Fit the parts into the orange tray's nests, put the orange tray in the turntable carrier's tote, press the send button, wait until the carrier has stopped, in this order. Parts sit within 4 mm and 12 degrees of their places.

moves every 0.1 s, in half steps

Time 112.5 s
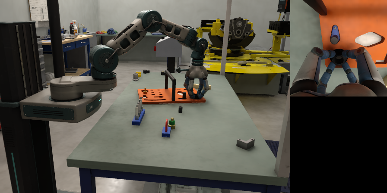C517 R566598580501600501563499578037t500473657i529500657m500529658r473500657e504504554

Rt500495500i505500500m500505500r495500500
Rt500490500i509500500m500509500r490500500
hold
Ri505500500m500505500r494500500
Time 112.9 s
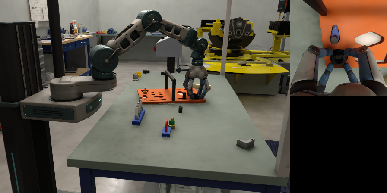C517 R566598580501600501563499578054t500464657i537500657m500537658r464500657e504504554

Rt500499500
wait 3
R498480499t500495500i504500500m500504500r495500500
R498460499
R500442500
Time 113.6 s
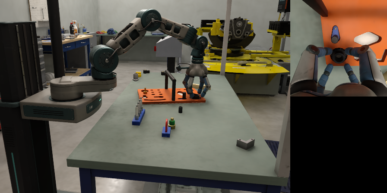C517 R566595580501600501563499578058t500461657i539500657m500539658r461500657e503503554

R501438498i502500500
R502448491500504500500
R502464481500508500500
R507482452498518499500
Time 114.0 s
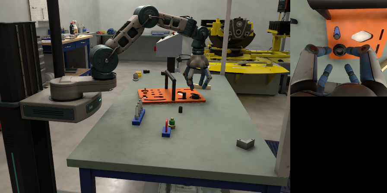C517 R566584579501600501564498577064t500458657i541500657m500541658r458500657e500499552

R511492427498528499500
R513496409500536497500
R514496401500538497500
R515496400498540496500
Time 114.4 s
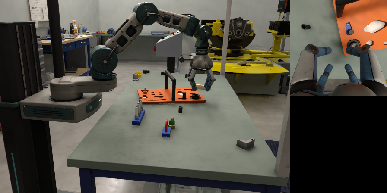C517 R569582561503600500581497559064t500458657i541500657m500541658r458500657e499496544

R515498400498540496500
R514496401501540496500
R512496400501538496500
R514496401501538496500
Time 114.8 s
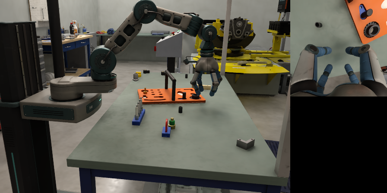C517 R571581540506600499594495533064t500458657i541500657m500541658r458500657e499494534

R515496400501538496500
R515496400501538496500
R515496400501540496500
R514498401501540496500
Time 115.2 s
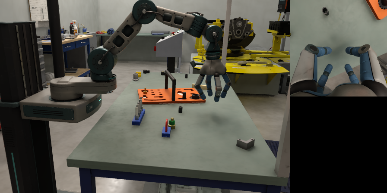C517 R575580519509600497599491505064t500458657i541500657m500541658r458500657e500495524

R512498403502538494500
R515496400502538494500
R515496400502538494500
R515498400502540494500
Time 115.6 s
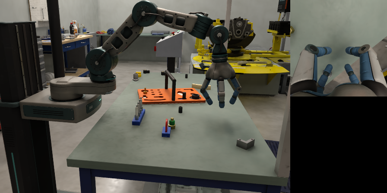C517 R577580498511599496597488477064t500458657i541500657m500541658r458500657e501497514

R514496401502540494500
R514496401502538494500
R514496401502538494500
R515498400503538492500
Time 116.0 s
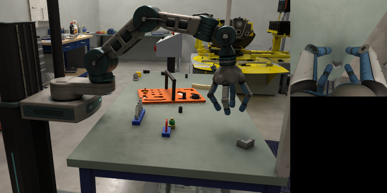C517 R580579477514599494586485451064t500458657i541500657m500541658r458500657e504502504

R514498401503538492500
R513496406503536492500
R512496416503534492500
R511498435502526494500
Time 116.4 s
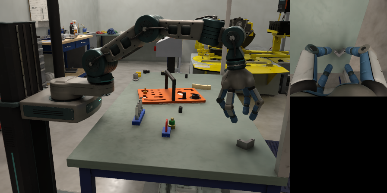C517 R583578458517598493569483430064t500458657i541500657m500541658r458500657e506510492

R506500457502516497500
R503500480
hold
R503500500498500499500
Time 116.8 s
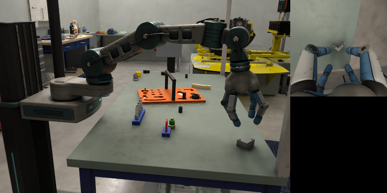C517 R583578452517598493563483425064t500458657i541500657m500541658r458500657e507515488

R502500501
hold
hold
R506514502
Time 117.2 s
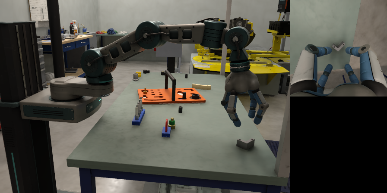C517 R584578452518598492563483425064t500458657i541500657m500541658r458500657e507514488

R515532504
R524554508
R527566508
R523566506
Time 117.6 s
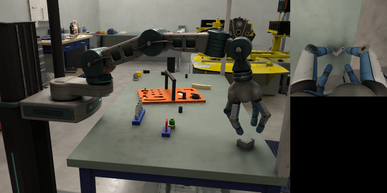C517 R588588453517598493563483425064t500458657i541500657m500541658r458500657e511522488

R517558501
R511546496
R508534496
R504518498
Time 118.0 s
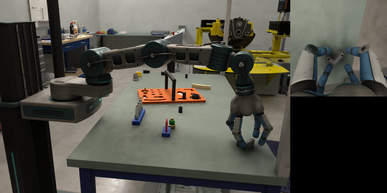C517 R590599453517598492563483425064t500458657i541500657m500541658r458500657e513531487

hold
hold
hold
hold
Rt500504500i495500500m500494500r504500500
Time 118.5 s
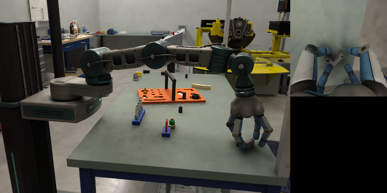C517 R591599453518598492563483425064t500458657i541500657m500541658r458500657e513532487

hold
Rt500504500i495500500r504500500
Rt500504500i495500500m500494500r504500500
Rt500504500i495500500m500494500r504500500
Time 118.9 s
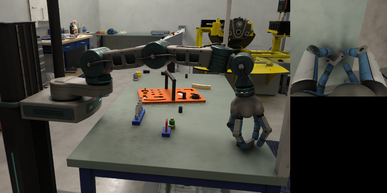C517 R591599453518598492563483425051t500464657i535500657m500534658r463500657e513531487

Rt500504500i495500500m500494500r504500500
Rt500504500i495500500m500494500r504500500
Rt500504500i495500500m500494500r504500500
Rt500504500i500500499m500494500r499500500
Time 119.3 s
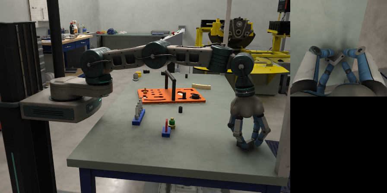C517 R591599453518598492563483425039t500469657i532500658m500527658r465500658e513531487

Rt500504501i500500499m500494500
Rt500504501m500494500
Rt500505500m500494500
Rt500506500i501500500m500494500
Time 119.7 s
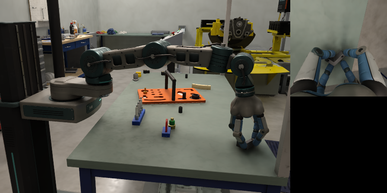C517 R591599453518598492563483425029t500473658i533500657m500521658r464500657e513531487

Rt500506499m500494499
Rt500505500m500494500
Rt500505500m500494500
Rt500505500m500495500
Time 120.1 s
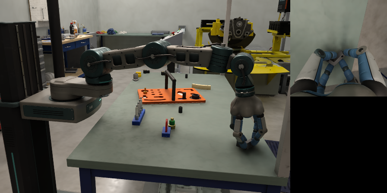C517 R591599453518598492563483425016t500480658i533500657m500515658r464500657e513531487

Rt500505500m500494500
Rt500505500m500494500
Rt500501500i499500500m500498499r501500500
Rt500509495i486500495m500486491r514500495
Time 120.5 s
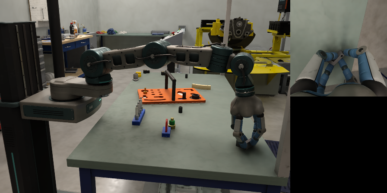C517 R590599453518598492563483425009t500483658i533500657m500512659r464500657e513531487

Rt500517489i473500488m500474481r527500488
Rt500523485i466500482m500466473r535500482
Rm500467475
Rt500521487r533500484
hold
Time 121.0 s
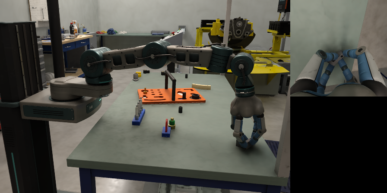C517 R590599453518598492563483425005t500485656i530500656m500510657r467500656e513531487

hold
R497482500
R493464502
R486444505
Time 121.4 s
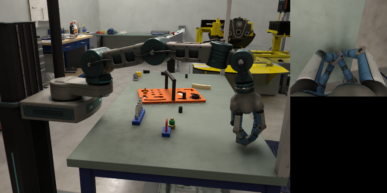C517 R590594453518598492563483425005t500485656i530500656m500510657r467500656e512528487

R481434508
R468424515502496501500
R457422525500492503500
R452432539498474503500
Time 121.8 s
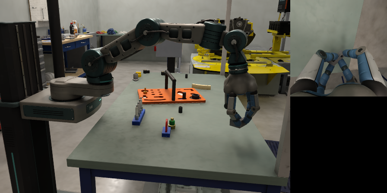C517 R583579457518598493567483428005t500485656i530500656m500510657r467500656e507512490

R454450553493456505500
R455464561491444505500e461434550
R460470565489438507500e463446550
R461472566491436508500e464454546
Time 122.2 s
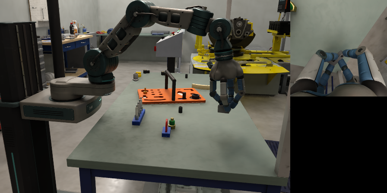C517 R575572468518598493588481456005t500485656i530500656m500510657r467500656e498497500

R461474563492436507500
R460474565492436507500
R461474566491434505500
R462474564491434505500
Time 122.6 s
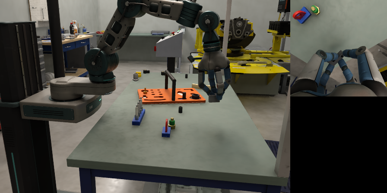C517 R567567482517598495599483502005t500485656i530500656m500510657r467500656e489488509

R465478564492434507500
R470480565492434507500
R474484566491432505500
R478486564492432504500
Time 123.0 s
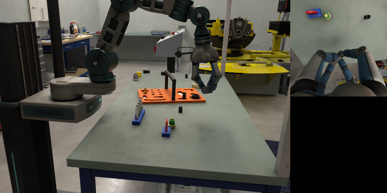C517 R560562497516599497583489554005t500485656i530500656m500510657r467500656e482483515

R481488564492430504500
R484490563492430504500
R484492566492428504500
R484494566492428504500
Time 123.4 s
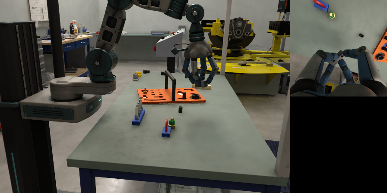C517 R556560511515599498545495589005t500485656i530500656m500510657r467500656e477481520

R486494563492430504500
R487494559493436502500
R489494553494444501500
R490496538496458502500
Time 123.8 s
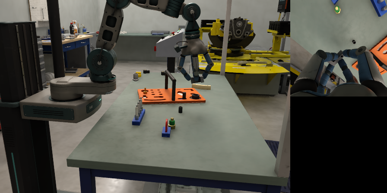C517 R554559523514599500503500600005t500485656i530500656m500510657r467500656e474480523

R494496523499472502500
R499498512500486500500
hold
R500500500500500500500
hold
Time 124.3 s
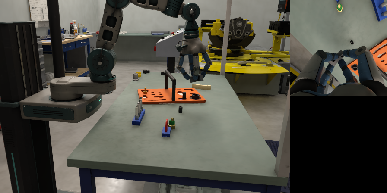C517 R553559525513599500494500600005t500485656i530500656m500510657r467500656e474480524

hold
B500500498
B498500493
B495500485
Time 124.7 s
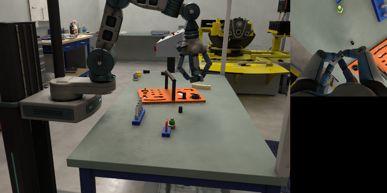C517 R553559523513599500495501600005t500485656i530500656m500510657r467500656e474480523

B493500476
R498498499 B491500468
B489500461
B487501454
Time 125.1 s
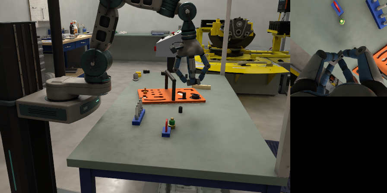C517 R548559511513599499504501600005t500485656i530500656m500510657r467500656e469480517

R498498499 B484501448
R500500497 B482501443
B481501438
B480501432
